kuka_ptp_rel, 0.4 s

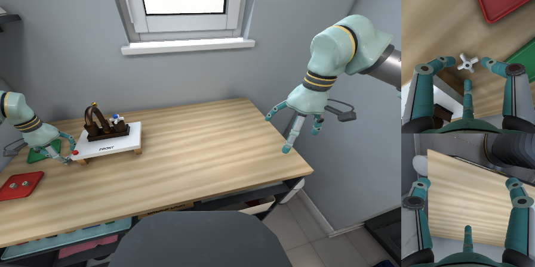R joints 105 54 -83 110 -124 132 100, 439 -281 202, 0 0 -100, 0 100 0, 142, tips 0 -82 147, 71 41 147, -71 41 147. L joints 95 68 -102 71 -114 100 71, 486 554 39, 1 -5 -100, -17 98 -5, 56, tips 0 36 146, 31 -18 147, -31 -18 147. Torso joints 312. Base. Camera 108 0 511, 72 -1 -69, -1 -100 0

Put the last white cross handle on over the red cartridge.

L: PTP_REL {A1 -2.90, A2 0.01, A3 0.73, A4 -0.03, A5 1.15, A6 -3.43, A7 0.56}
L: GRIP(38.7)
L: SET_thumb({thumb_x 0.0, thumb_y -11.1, thumb_z 1.0})
L: SET_index({index_x -9.9, index_y 4.9, index_z -0.1})
L: SET_middle({middle_x 8.8, middle_y 6.0, middle_z -0.1})
